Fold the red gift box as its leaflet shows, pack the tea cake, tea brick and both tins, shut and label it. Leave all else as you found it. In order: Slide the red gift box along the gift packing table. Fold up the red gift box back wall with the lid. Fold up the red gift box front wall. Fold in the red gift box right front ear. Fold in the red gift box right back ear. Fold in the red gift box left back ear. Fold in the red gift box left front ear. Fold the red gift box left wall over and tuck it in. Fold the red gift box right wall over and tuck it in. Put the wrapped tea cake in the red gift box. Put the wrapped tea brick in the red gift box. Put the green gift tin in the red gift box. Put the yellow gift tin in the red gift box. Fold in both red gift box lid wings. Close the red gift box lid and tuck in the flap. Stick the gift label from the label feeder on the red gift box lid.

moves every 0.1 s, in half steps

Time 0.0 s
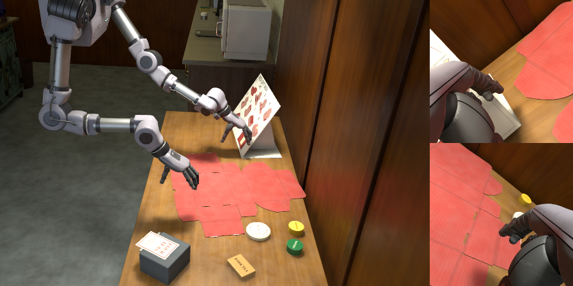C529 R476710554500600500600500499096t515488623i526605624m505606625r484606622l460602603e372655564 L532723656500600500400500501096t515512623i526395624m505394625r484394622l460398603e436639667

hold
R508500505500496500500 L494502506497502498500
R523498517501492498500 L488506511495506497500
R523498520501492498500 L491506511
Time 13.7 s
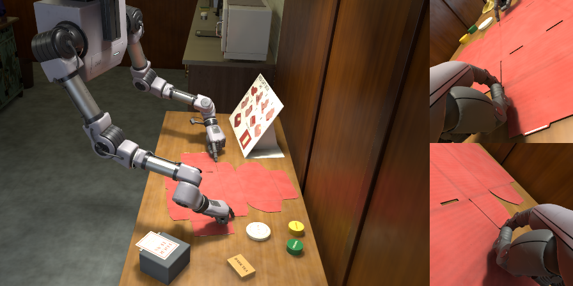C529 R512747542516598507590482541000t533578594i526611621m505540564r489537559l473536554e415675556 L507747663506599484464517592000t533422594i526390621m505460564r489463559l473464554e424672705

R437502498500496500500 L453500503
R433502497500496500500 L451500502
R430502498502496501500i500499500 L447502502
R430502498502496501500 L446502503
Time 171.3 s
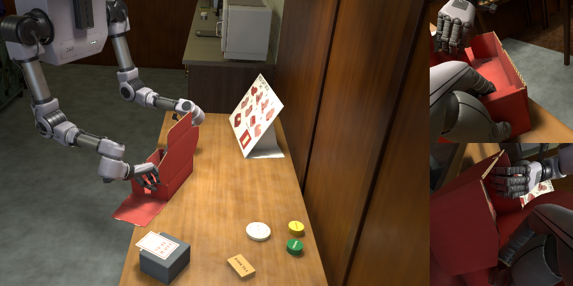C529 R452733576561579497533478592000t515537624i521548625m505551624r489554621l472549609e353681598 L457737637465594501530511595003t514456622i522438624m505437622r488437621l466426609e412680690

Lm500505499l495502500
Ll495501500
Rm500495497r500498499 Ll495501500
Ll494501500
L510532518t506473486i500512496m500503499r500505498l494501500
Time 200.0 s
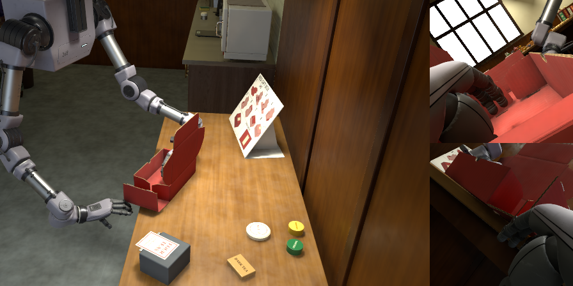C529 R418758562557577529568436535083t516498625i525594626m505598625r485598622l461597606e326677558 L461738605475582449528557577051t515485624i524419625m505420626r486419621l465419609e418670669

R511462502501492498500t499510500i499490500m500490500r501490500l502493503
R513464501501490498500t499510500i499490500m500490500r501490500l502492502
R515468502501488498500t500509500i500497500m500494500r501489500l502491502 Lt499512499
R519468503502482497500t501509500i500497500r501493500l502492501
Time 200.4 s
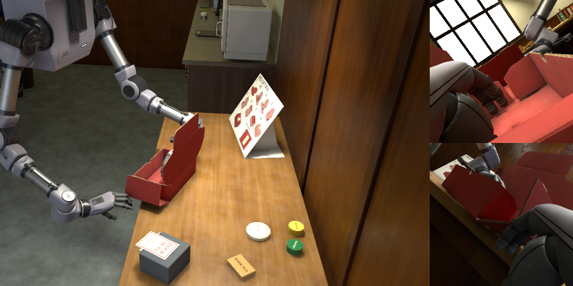C529 R420751563556576534565435540058t515510625i524582626m505585626r486585622l464586609e325676557 L461738606475582449528557577051t515485624i524419625m505420626r486419621l465419609e419670669

R523468501502478497500t502525496i499489499m500492499l501495500
R523468501502476497500t503539489i498479496m500487498
R522470502504476498500t499495500i500502500m500499500 Lt499509500
R523472508504474498500 Lt499508500
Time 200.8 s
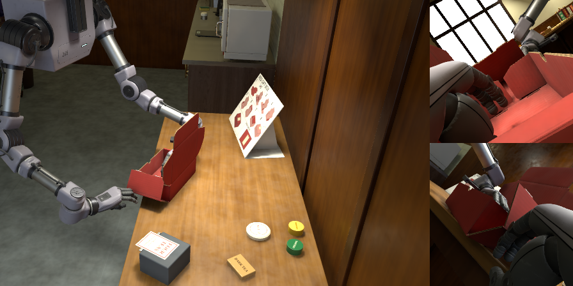C529 R425744563552574543557433547016t517539619i522567624m505573624r486581622l465581610e331676553 L461738606475582449529557577052t515486623i524419625m505420626r486419621l465419609e418670669

R522474510501474498500m500509502 Lt499507500
R522474514501474498500m500507501
R521474516503476499500m500506501 Lt499506500
R519478519503476499500
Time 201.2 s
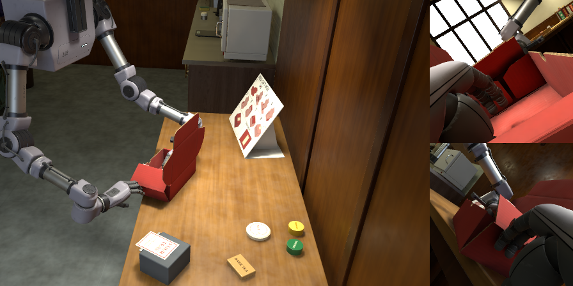C529 R430738566543572554545431557051t515514625i524580626m505580626r486581622l465581610e340677552 L461738606476583449529556578051t515486622i524419625m505420626r486419621l465419609e418670669

R517480522500478500500m500504500 Lt499505501
R514484523500482500500
R511490519500486500500 Lt499504501
R505496510
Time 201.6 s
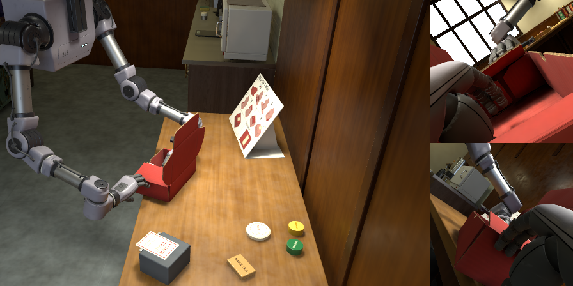C529 R434734571535572560536430562053t515514624i524580626m505582625r486581622l465581610e347678554 L461738606475583449529556578050t515485623i524419625m505420626r486419621l465419609e418670669

R500498504m500501500
R497494501500498500500
R499488502
R501476503503498499500m500501500
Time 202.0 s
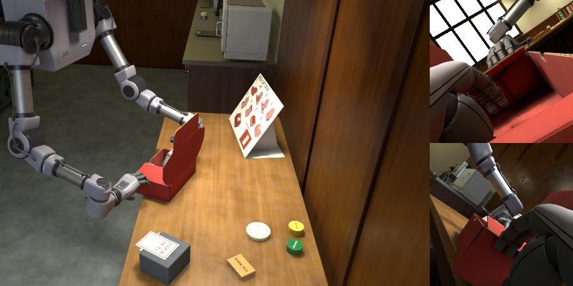C529 R434733572534572561535430563052t515514624i523580626m505582625r486581622l465581610e347678554 L461738606475583449529556578050t515485623i524419625m505420626r486419621l465419609e418670669

R500466504506496499500m500501500 Lt499505501
R501468506507496497500m500499500
R501476506507496497500m500498500
R500488504 Lt499506501
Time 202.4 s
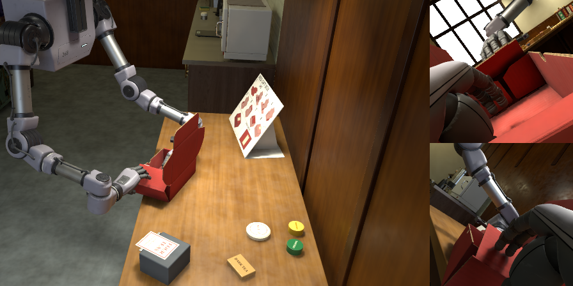C529 R435726573534569564532427561053t515514624i524580626m505582625r486581622l465581610e346677553 L461738606475583449529556578050t515484623i524419625m505420626r486419621l465419609e418670669

Ri500500499
hold
Lt499507501
hold
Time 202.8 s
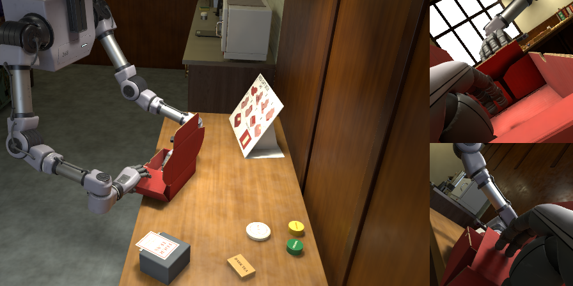C529 R435726573534568565532427560052t515514624i524580625m505581625r486581622l465581610e346677553 L461738606475582449529556577050t515484624i524419625m505420626r486419621l465419609e418670669

Ri500500501
R498498506503500499500
R503496514504500498500m500499500 Lt499508501
R507494523504500498500
R511492528500500500500
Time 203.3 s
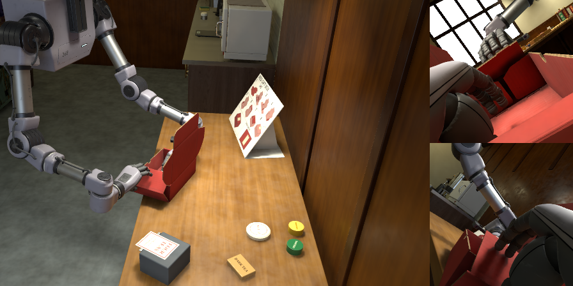C529 R436725576535566567531425559052t515513624i523580626m505580625r486581622l465581610e347678555 L461738606475582449529557577050t515484624i524419625m505420626r486419621l465419609e419670669

R510492533492500505500 Lt499509501
R511494535486500507500
R510500533481498511500m500501500
R511508528479496515500t501501500 Lt499510500
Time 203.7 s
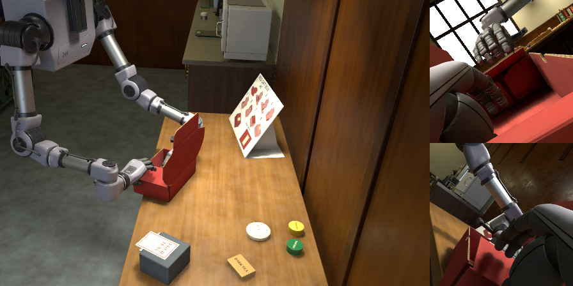C529 R439724583530574560534433566052t514513624i523580626m505580625r486581622l465581610e347680562 L461738606475582449528557577050t515484625i524419625m505420626r486419621l465419609e419670669

R510516521476494518500
R507524514474492522500 Lt499511500
R505528510475492524500 Lt499511500
R504528509477492525500
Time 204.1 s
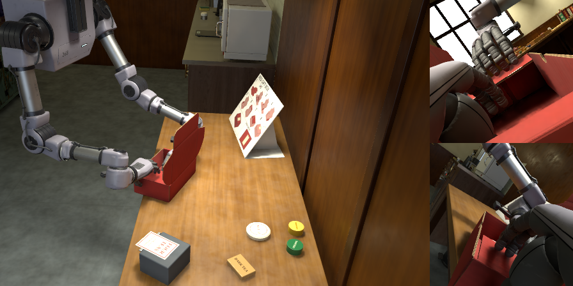C529 R440729586515587547539451578053t515512624i523580626m505581625r486581622l465581610e353681571 L461738606475582449528557577050t515485624i524419625m505420626r486419621l465419609e419670669

R505526508480494523500m500499500 Lt499512500
R503522507485494519500
R500516504491496513500
Rt500503500
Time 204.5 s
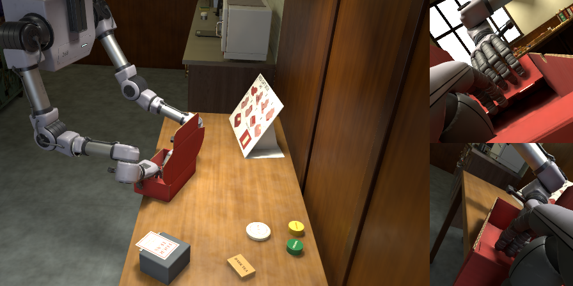C529 R441733586502593537542466584054t515511624i523580626m505581625r486581622l465581610e360681576 L461738606475582448528557577050t515485624i524419625m505420626r486419621l465419609e419670669

Rr500499499 Lt498512500
Rt500504500 Lt498513500
Rt500501500i500498500l500499500
R496508500501498506500i499494500m500499500l501496500
R494510498502498508500i499491500m500500501l502492500
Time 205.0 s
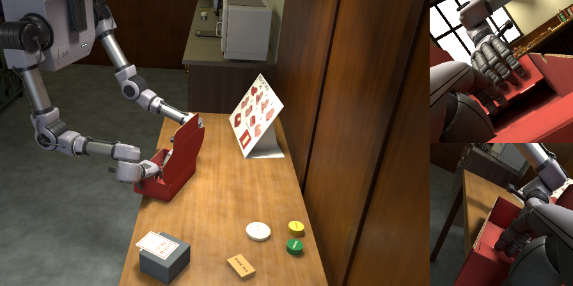C529 R441733586500593537542467584053t515512624i523578626m505581625r486581621l465579610e361681576 L461738606475582448528557577050t515485624i524419625m505420626r486419621l465419609e419670669

R495510497502498508500m500500501l502490500
R494510494504496509500t500509499i500498499m500498499l501497500 Lt498514500
R493510493504496509500m500498499
R491510492504496509500t500510499i500498499m500496499
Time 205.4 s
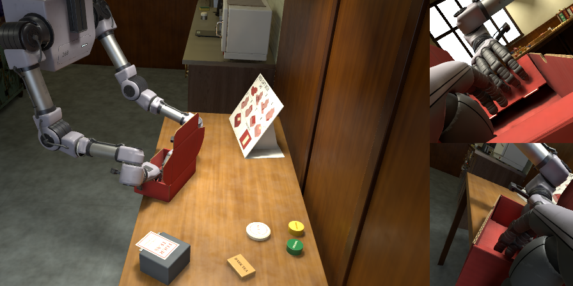C529 R441734586494592538542467585048t515514624i523575626m505580625r486580621l466574610e364680575 L461738606475582449528557577050t515485624i524419625m505420626r486419621l465419609e419670669

R492508495505498508500t500506500i500496500
R492508495i500495500m500497500l500499500 Lt498514500
R490506494503500502500t500504500m500497500
R491506492t500504500i500495500m500497500l500498500 Lt498515500
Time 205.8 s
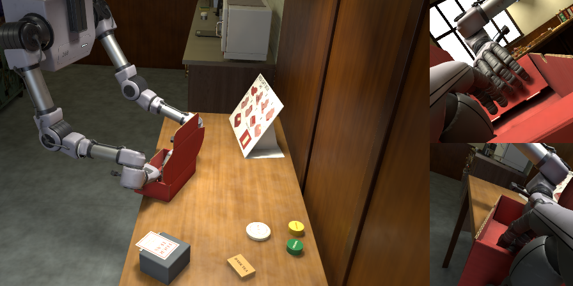C529 R440735585490591540542467585040t515520624i523573625m505577625r486580621l466575609e366679573 L461738606475582448528557577051t515485624i524419625m505420626r486419621l465419609e419670669

R491506492t501506499i500494499m500497500l500498500
R491506492502500501500t501506499i500493499m500496500r500499500l500497500
R491504492t501507499i499492499m500496500l500497500
Rt500507499i499492498m500496499l500497500
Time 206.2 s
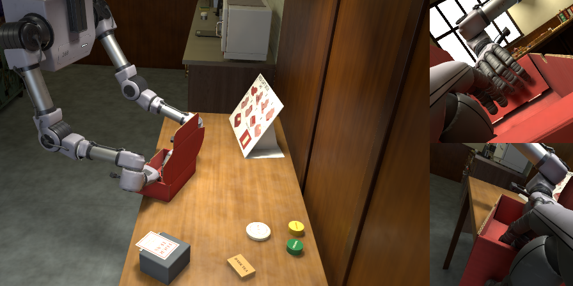C529 R439736583490590542542466584031t516526623i523570625m505573625r486580621l466574609e366679571 L461738606475582448528557577051t515485624i524419625m505420626r486419621l465419609e419670669

R492502495t500507499i499491498m500496499r500499500l499497500
Rt501508499i499491498m500496499l499496500 Lt498516499
R493500496t501508498m500496499r500498500l499496500
R495500497t501509498i499490498m500496500l500499500
